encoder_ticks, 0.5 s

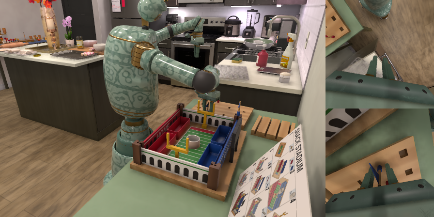R joints 85 43 -94 117 104 -99 62, 421 -165 44, 1 0 -100, -69 72 -1, 31. L joints 111 59 -82 116 150 -129 120, 429 265 266, -1 -1 -100, -25 97 0, 15. Torso joints 283. Base. Camera 111 -1271 566, 5 91 -41, 100 -6 0
3019,2536,977,3377,3235,919,2753,31,3314,2714,1113,3369,3760,578,3419,15,283,0,0,2048

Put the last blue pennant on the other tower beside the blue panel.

3035,2538,978,3384,3255,910,2759,0,3314,2715,1113,3369,3760,578,3419,15,283,0,0,2048
